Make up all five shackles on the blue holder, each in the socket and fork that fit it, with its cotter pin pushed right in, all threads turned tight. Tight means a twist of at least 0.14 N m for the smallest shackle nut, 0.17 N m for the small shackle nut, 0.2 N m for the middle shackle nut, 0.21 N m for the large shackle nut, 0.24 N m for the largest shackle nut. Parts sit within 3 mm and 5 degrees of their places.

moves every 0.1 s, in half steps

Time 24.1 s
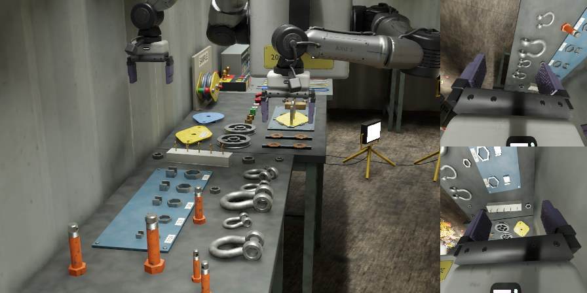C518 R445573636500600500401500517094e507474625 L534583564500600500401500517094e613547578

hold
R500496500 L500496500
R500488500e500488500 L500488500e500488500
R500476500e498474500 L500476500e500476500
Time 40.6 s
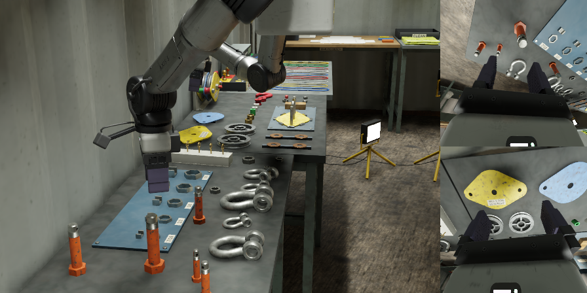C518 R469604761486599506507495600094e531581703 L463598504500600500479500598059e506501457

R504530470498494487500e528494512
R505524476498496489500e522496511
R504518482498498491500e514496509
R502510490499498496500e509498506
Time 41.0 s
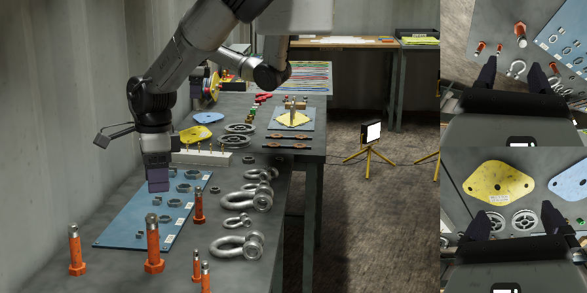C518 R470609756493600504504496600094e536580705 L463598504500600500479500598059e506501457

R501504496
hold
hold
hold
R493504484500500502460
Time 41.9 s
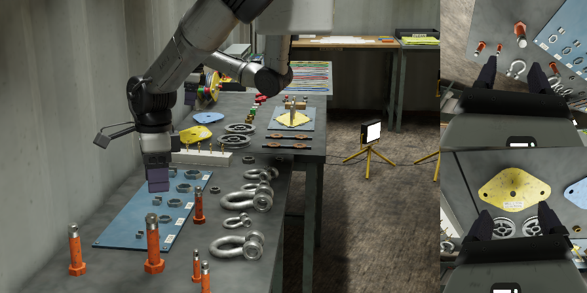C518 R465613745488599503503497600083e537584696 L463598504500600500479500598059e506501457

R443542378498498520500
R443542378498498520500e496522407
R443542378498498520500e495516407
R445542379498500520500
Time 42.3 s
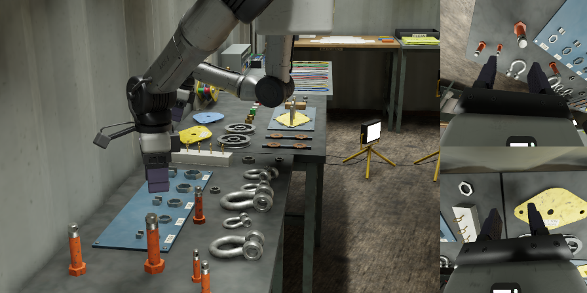C518 R452623717471596502502499600049e536588677 L463598504500600500479500598059e506501457

R446540383498498520500
R452536394498498518500
R459530412499498516500
R470520439500500510500
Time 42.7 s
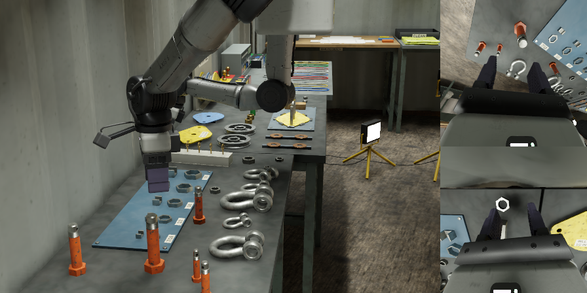C518 R441630694459591500501500600049e535589662 L463598504500600500479500598059e506501457

R483512462501500506500
R491504484
hold
R500500500
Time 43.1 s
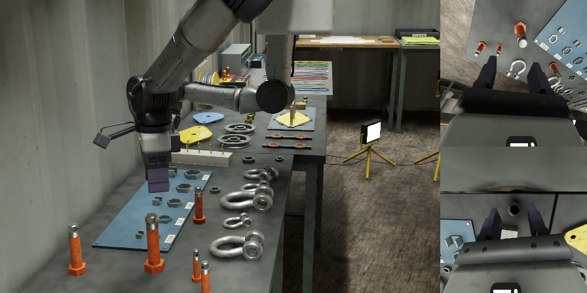C518 R439632689457590501501500600049e535589659 L463598504500600500479500598059e506501457

hold
hold
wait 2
R500522498
R499544496
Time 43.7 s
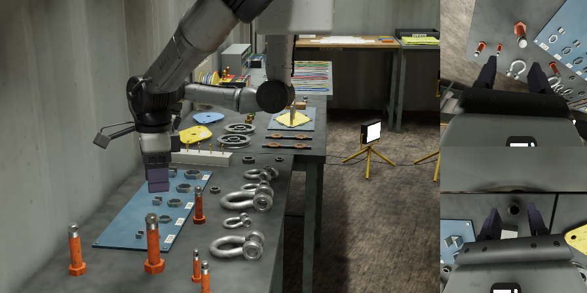C518 R439634689457590501501500600049e535589659 L463598504500600500479500598059e506501457

R501550496
R500542500e495500497
R500534500
R498524498
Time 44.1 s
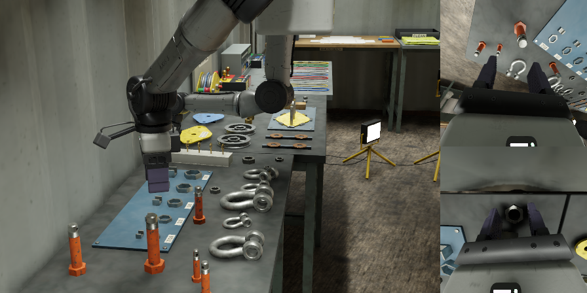C518 R439643689457590501501500600049e534589659 L463598504500600500479500598059e506501457

R500512500
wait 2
R500500500500500500460
R500500500500500500460
R500500500500500500460
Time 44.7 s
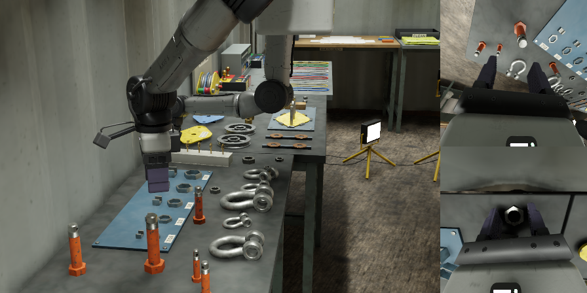C518 R439645689457590501501500600049e534589659 L463598504500600500479500598059e506501457

hold
hold
R500500500500500500460
R500500500500500500465
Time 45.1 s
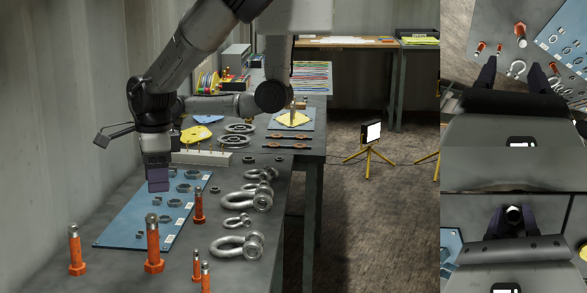C518 R439645689457590501501500600033e534589659 L463598504500600500479500598059e506501457

hold
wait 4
R500474500
R500446498
R508422491
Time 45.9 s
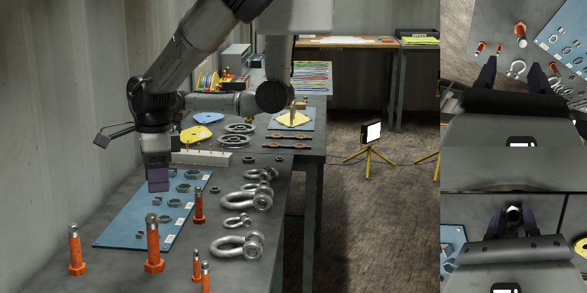C518 R439641689457590501501500600032e535589659 L463598504500600500479500598059e506501457

R518410481
R538422463
R556448446
R576480428e586490460
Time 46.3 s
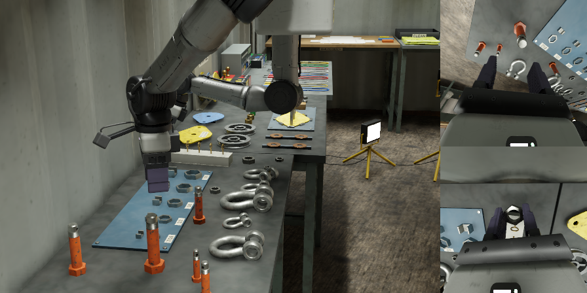C518 R446624681457590501501500600032e543588652 L463598504500600500479500598059e506501457

R589502416e604482462
R596512409e616474473
R599516404e617466477
R599516406e615460489
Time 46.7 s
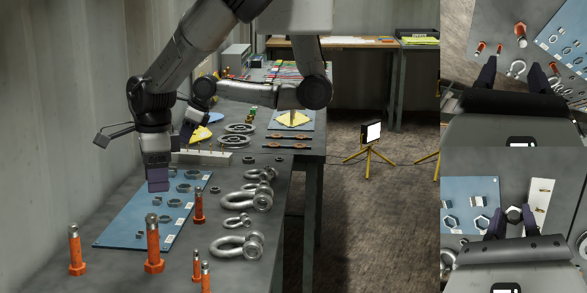C518 R466625663457590501501499600032e566583646 L463598504500600500479500598059e506501457

R599516406e607456495
R599516406e600450492
R597516407e591450496
R592520411e577452502
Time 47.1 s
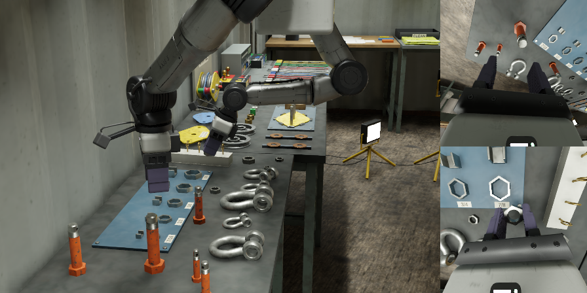C518 R487628643457590501501499600032e587573644 L463598504500600500479500598059e506501457

R583530423e560460506
R556556448e528482504
R526576475e498504502
R506566493e485512503
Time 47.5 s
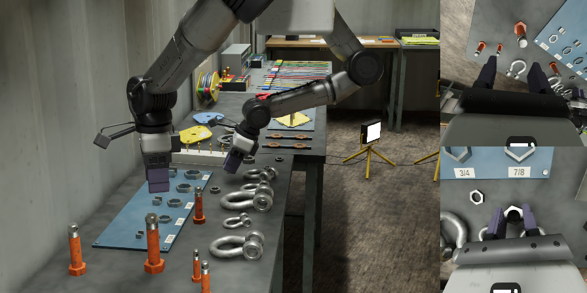C518 R499639631456590501501500600032e594568644 L463598504500600500479500598059e506501457

R502540498e489508502
R502518502e496504501
hold
hold
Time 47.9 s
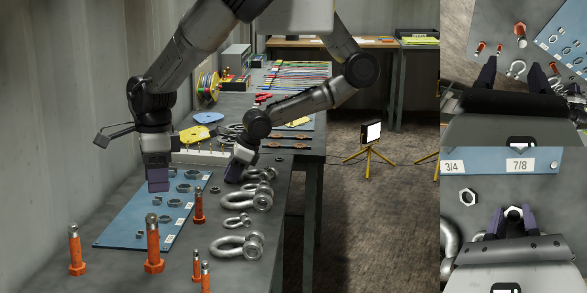C518 R499644631457590501501500600032e593569644 L463598504500600500479500598059e506501457

hold
R500500500500500500522
hold
hold
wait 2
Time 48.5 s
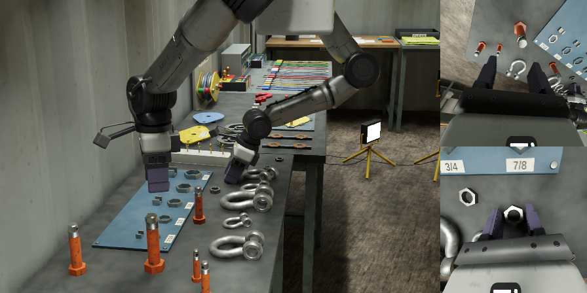C518 R499644631457590501501500600047e593569644 L463598504500600500479500598059e506501457

hold
hold
hold
R500486500 L495518505
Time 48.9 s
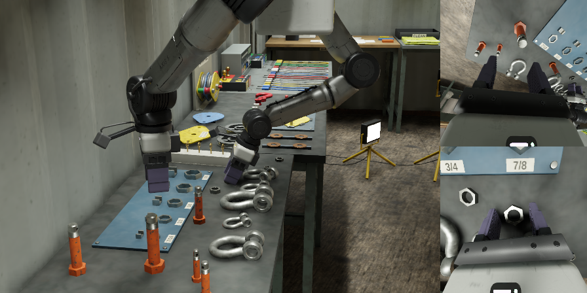C518 R499644631457590501501500600054e593569644 L463598504500600500479500598059e506501457

R500458502 L485548513
R494440527499502496500 L481566521
R488440571498504487500 L481566521
R483444605498504481500 L485548515
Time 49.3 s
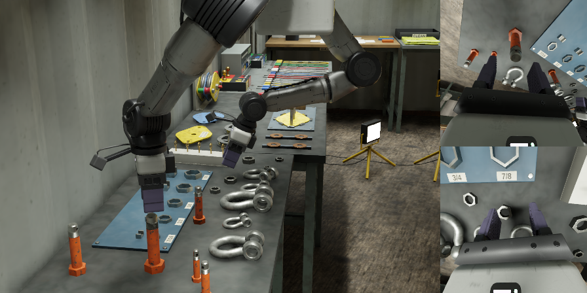C518 R498634637460592501502500600054e594569648 L460610507501600500479500598059e498510459

R482446617498504479500 L493522507
R482446617498504479500
R482446619498506479500
R479446620498506479500
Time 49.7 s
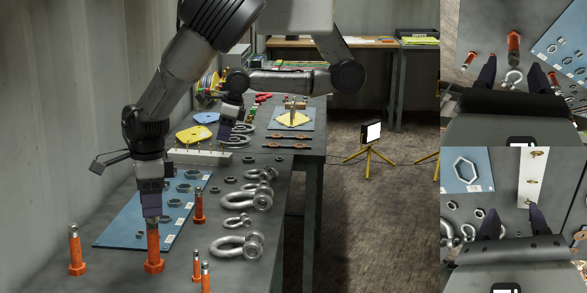C518 R494621665476597500507502600054e588575663 L459613508500600500479500598059e496512460

R482444619498506479500
R482446617500506480500
R482446617500506478500
R484450609500506480500
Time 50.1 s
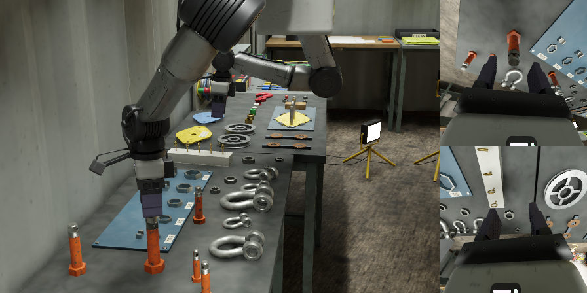C518 R490609690491600500511501599054e576580680 L459613508500600500479500598059e496512460

R485456595499504484500
R492468570501504486500e461494570
R493478545e477488563
R497490524501502496500e490490539
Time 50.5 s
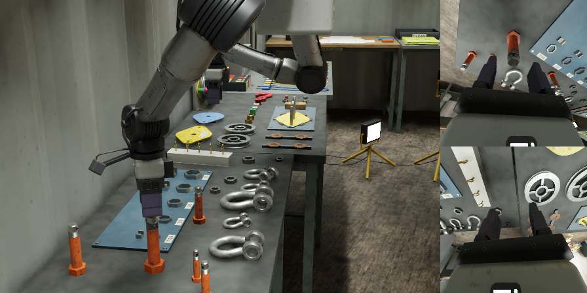C518 R489603703499600500513500599054e567580694 L459613508500600500479500598059e496512460

R500498508
R500500500500500498500
R500500500
hold
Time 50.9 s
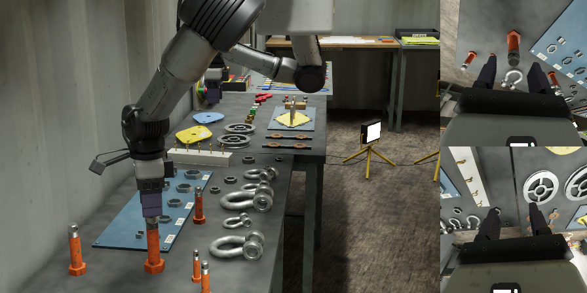C518 R489603704501600500513500599054e567579696 L459613508500600500479500598059e496512460

L500512500
L500534500
L500550500
L500556498
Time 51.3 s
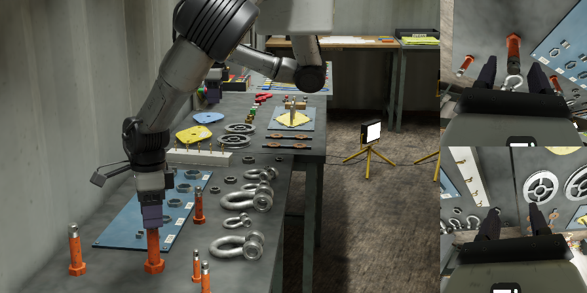C518 R489603704501600500513500599054e566579696 L459620508500600500479500598059e494515462

L500550498
L500536500
L498520500
hold
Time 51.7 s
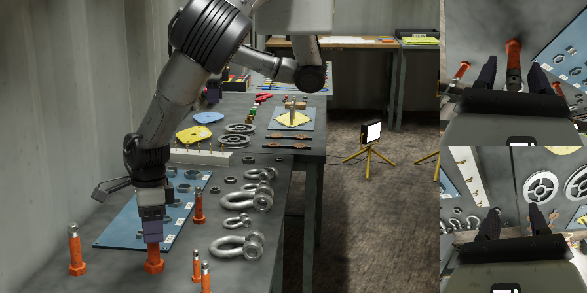C518 R489603704500600500513500599054e567579696 L459627508500600500479500598059e492520464

hold
L500500500500500500460
L500500500500500500460
L500500500500500500460
hold
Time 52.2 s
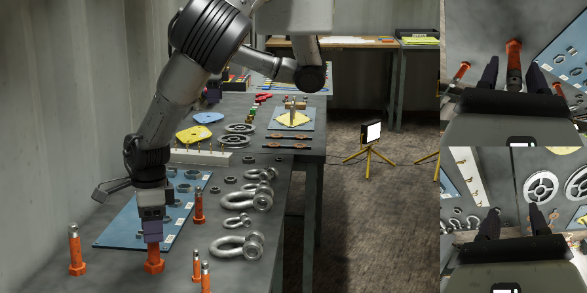C518 R489603704500600500513500599054e567579696 L459627508500600500479500598048e492520464

L500500500500500500460
L500500500500500500460
L500500500500500500466
hold
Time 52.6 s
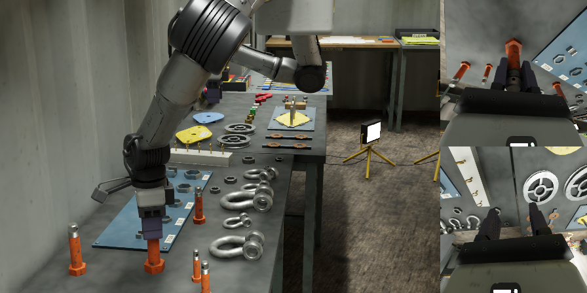C518 R489603704500600500513500599054e567579696 L459627508500600500479500598025e492520464

hold
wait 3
L501474504
L503452517500502500500
L502454558500508500500
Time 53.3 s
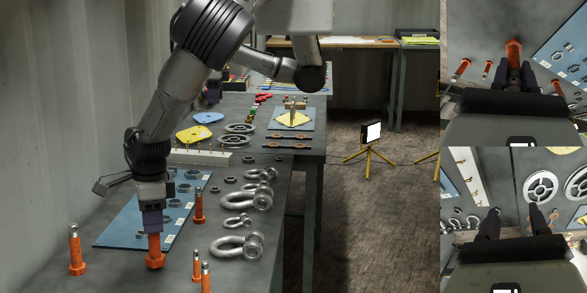C518 R489603704501600500513500599054e567579696 L459622509500600500480500598025e493518463

L508472602500512500500e465524521
L512486631502516500500
L513490635502516500500
L513494635500516500500
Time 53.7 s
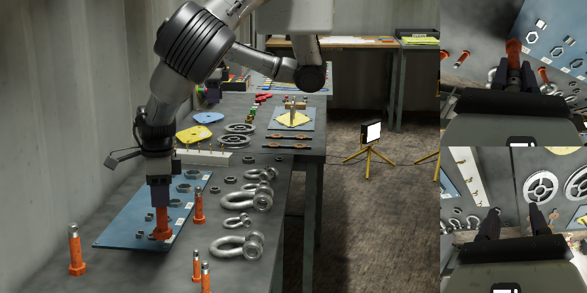C518 R489603704500600500513500599054e567579696 L462619533500600500490500600025e484527470

L513494637500516500500e437570571
L513494637502518498500e436570581
L513494635502518498500e438568592
L513494635502516500500e443566601
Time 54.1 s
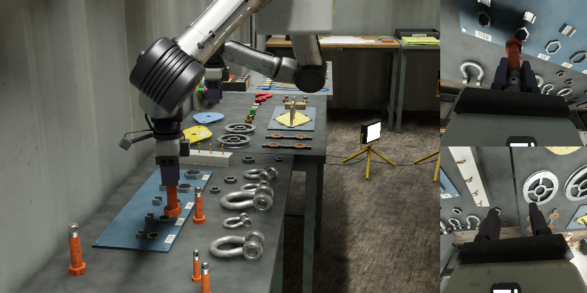C518 R489603704501600500513500599054e567579696 L464618562501600500503500600025e471542486

L513492635502516500500e445560611
L514494633502516500500e449552618
L513494635500516500500
L515492636500516500500
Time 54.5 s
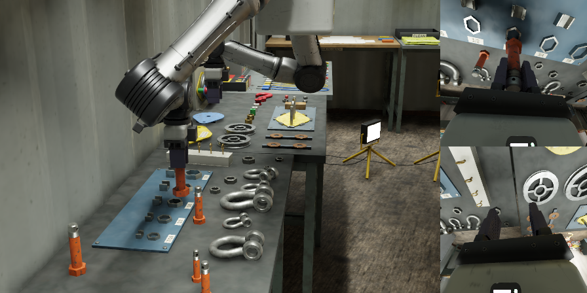C518 R489603704501600500513500599054e567579696 L467618591500600500514500599025e461554511

L515492636502516500500
L514494633502516500500e479524634
L513494635500516500500e482514637
L511492635500518500500e492508637
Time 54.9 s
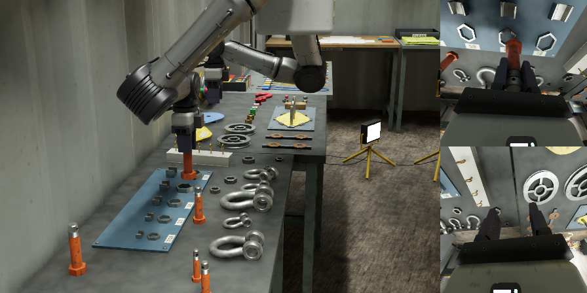C518 R489603704501600500513500599054e567579696 L470617619500600500526500597025e456560540

L513496625502516498500e503506623
L508508581502510500500e508504581
L503520535
L501516504
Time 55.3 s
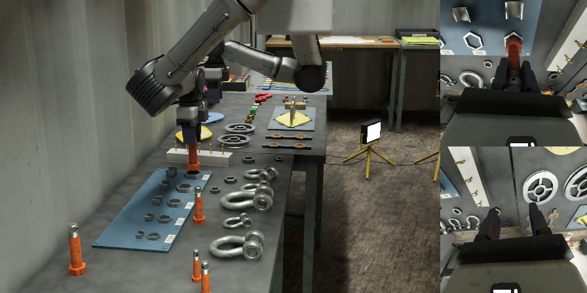C518 R489603704501600500513500599054e567579696 L472619638500600500534499594025e458561558

hold
hold
L498498500
hold
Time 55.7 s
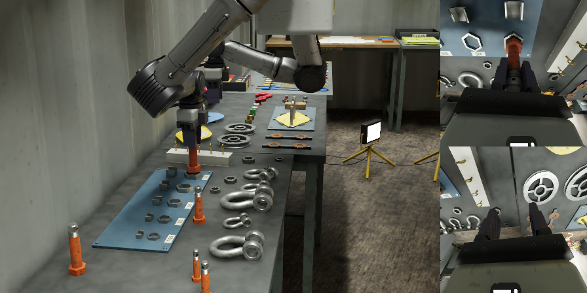C518 R489603704500600500513500599054e567579696 L472620638500600500534499594025e458562558

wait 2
L498500500
L496504499
L496508499
L498510500
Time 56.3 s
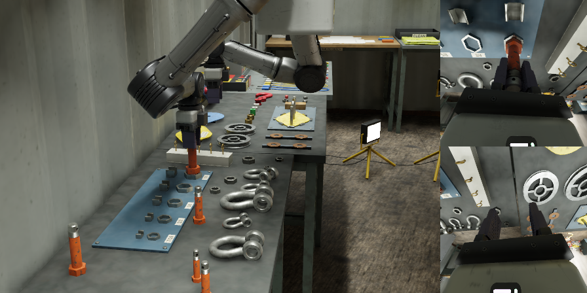C518 R489603704501600500513500599054e567579696 L472621638501600500533499594025e458562558

L498510500
L498510500
L498510500
L500508500
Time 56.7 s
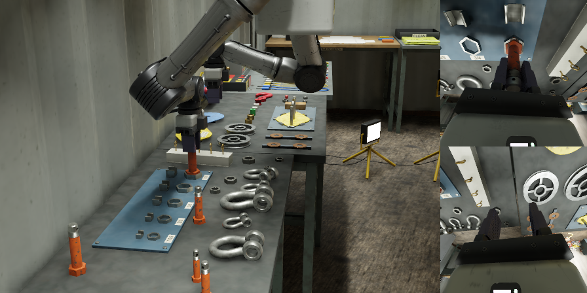C518 R489603704501600500513500599054e567579696 L472624638501600501534499594025e459563558

L500504500
L500500500498500500500
hold
hold
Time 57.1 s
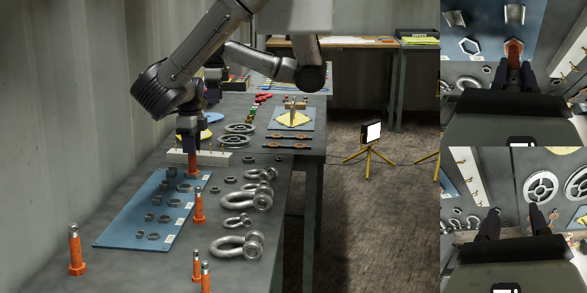C518 R489603704500600500513500599054e567579696 L472625638501600500534500594025e460563558

L500502500500500500523
hold
hold
hold
hold
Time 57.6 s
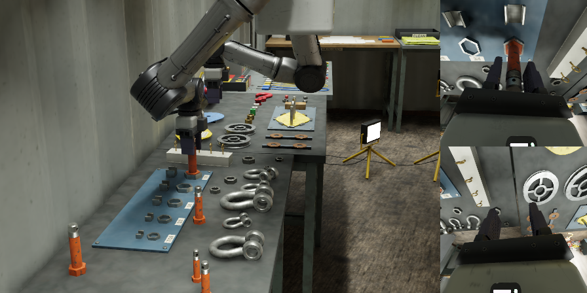C518 R489603704500600500513500599054e567579696 L472625638501600500534500594046e460563559

hold
L500494500
L500466500
L499434496500500500509
